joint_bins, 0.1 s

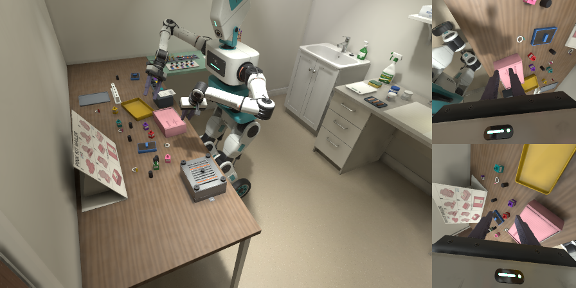R joints 120 55 -125 122 -105 35 -33, 516 -134 184, 52 43 -74, -76 -16 -63, 63. L joints 86 64 -79 114 -72 72 -54, 427 170 180, 6 -50 -86, 97 -16 17, 27. Torso joints 308. Base. Camera 918 1213 953, -43 -64 -64, -85 52 5

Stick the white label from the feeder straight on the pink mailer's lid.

122 134 130 136 96 130 142 118 128 128 128 128 128 128 128 54 128 128 128 128
